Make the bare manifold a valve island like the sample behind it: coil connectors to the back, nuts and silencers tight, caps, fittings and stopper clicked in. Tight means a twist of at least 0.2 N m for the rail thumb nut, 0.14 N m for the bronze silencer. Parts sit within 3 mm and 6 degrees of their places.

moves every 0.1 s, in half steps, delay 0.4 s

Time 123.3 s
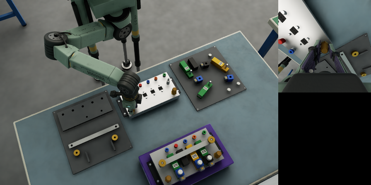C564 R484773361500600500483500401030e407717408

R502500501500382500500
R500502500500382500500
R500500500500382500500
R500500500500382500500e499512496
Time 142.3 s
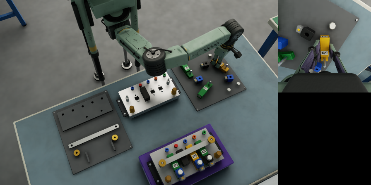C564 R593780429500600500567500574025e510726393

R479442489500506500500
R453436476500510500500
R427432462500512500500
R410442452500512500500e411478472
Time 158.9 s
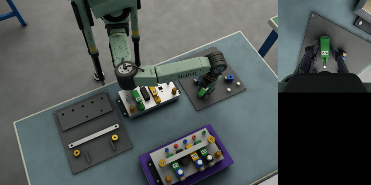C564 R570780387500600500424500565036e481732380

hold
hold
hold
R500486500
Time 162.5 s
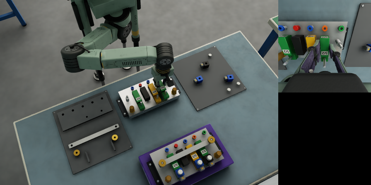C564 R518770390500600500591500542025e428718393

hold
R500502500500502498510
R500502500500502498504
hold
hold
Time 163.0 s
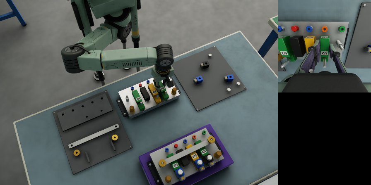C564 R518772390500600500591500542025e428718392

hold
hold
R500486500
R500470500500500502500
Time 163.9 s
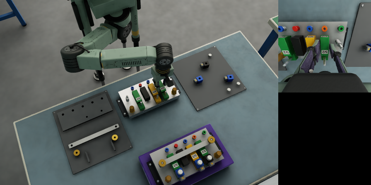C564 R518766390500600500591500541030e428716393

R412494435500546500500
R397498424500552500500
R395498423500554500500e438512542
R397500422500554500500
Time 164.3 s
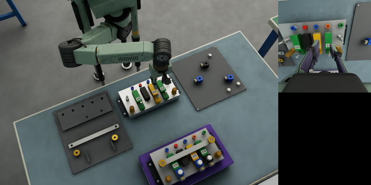C564 R512759386500600499595500531033e422714399

R397502424499552502500
R395502423499554502500
R400502425499552502500
R399508424498552500500
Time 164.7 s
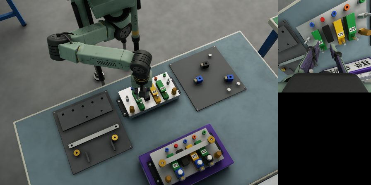C564 R491758370501600500600499493033e409716408

R399516424498552500500
R402524425498552500500
R404532426499552502500
R409546431499552502500
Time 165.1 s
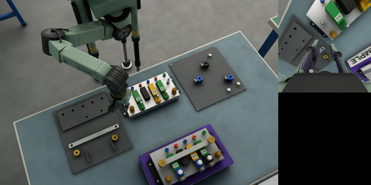C564 R468759354500600500589500455033e403716414

R417560438499550502500
R444562456498540500500
R474552476498528500500
R491534490498514500500
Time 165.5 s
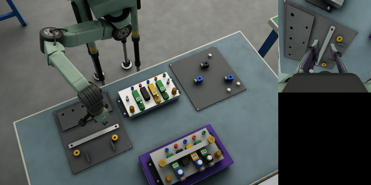C564 R447765338500600500565500424033e401720414

R499518496
R502506500
hold
hold
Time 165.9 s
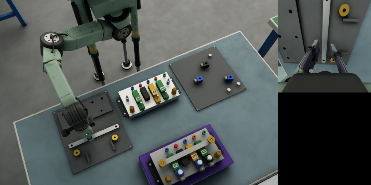C564 R436777330500600500543500410033e400724412

hold
R501512504
R501524506500502502500
R501528504
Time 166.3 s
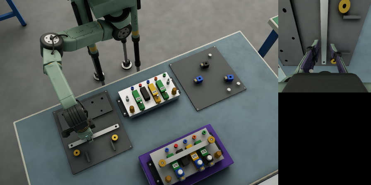C564 R436778330500600500542500409033e399725412

R500524502
R500516502
R500508500
hold
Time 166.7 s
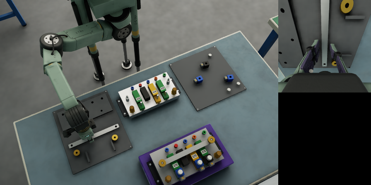C564 R437782331499600500542500409033e399726412

hold
R500500500500500500467
hold
hold
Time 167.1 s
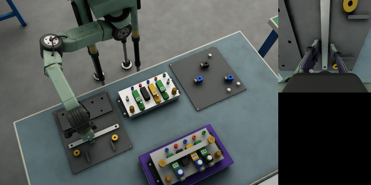C564 R437784331499600500542500409033e398727412

hold
hold
hold
hold
hold
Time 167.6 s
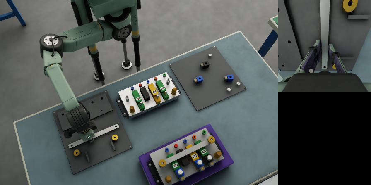C564 R437784331499600500542500409020e398727412

R500486500
R500470500e502496500
R500452500e506488499
R505438503
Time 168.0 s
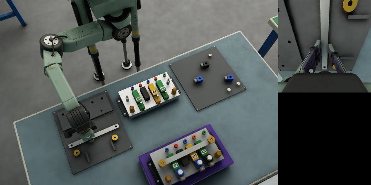C564 R437784331499600500542500409020e398727412

R520426516
R541424533
R565432556e501480512
R586444574e498490511
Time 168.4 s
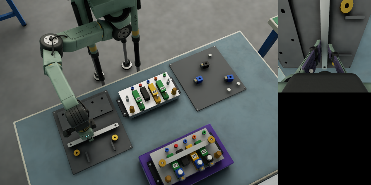C564 R437777331499600500542500409020e399724412

R596460582e499496504
R601472585e502504493
R598484583e508500490
R601490585
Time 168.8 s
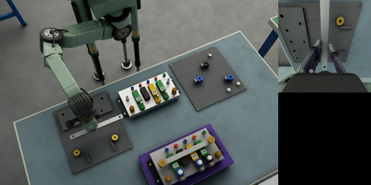C564 R447762339499600499542500409020e400718415

R601494587
R601498587501498498500e527494475
R604502588e533506459
R598506581e540496462
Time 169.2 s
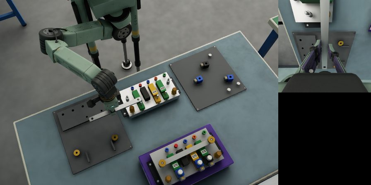C564 R468757357499600499542500409020e402716414

R575512564e537488473
R550516544
R526516523
R512512507
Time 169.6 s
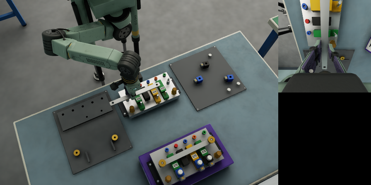C564 R490757376499600499542500409020e409714408

hold
hold
hold
hold
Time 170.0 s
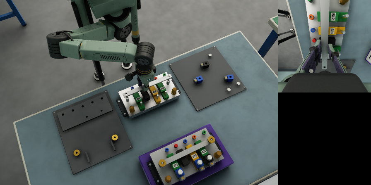C564 R499760384499600500542500409020e413713405

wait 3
R498502500
R498506500501500498500
R500508500
R500508500
R500508500
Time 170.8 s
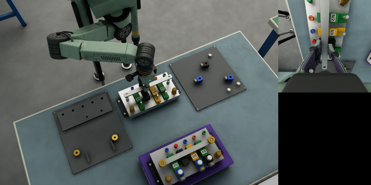C564 R499761384499600500542500409020e413714405

R500508500
hold
hold
hold
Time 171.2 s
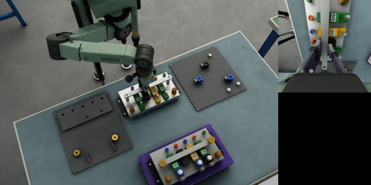C564 R499763383500600500542500409020e412715405

hold
R498506500
R498514500
R500516500
R502512500
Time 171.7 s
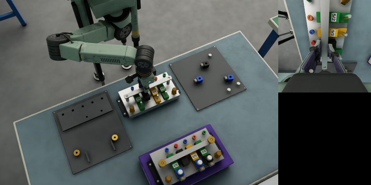C564 R499764383500600500542500409020e412715405

R500514500
R500518500
hold
hold
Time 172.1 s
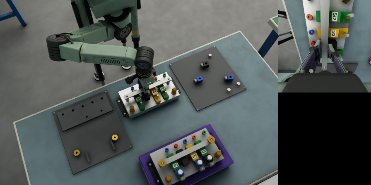C564 R499766384500600500542500409020e412716405

R502510500
R502504500
R502502501
hold
R502502500
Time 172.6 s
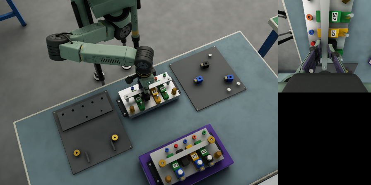C564 R499766384500600500542500409020e412716405

hold
R502498500
hold
R500502500
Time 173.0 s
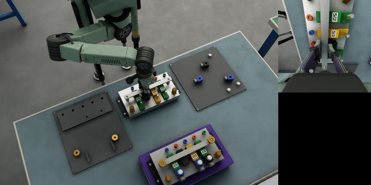C564 R499767384500600500542500409020e412716405

R498504500
R498506500
R498506500
R500504500
R500502500
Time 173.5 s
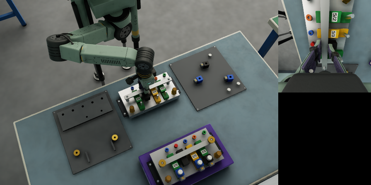C564 R499767384500600500542500409020e412716405

hold
hold
R500504500500500500510
R500504500500500500507
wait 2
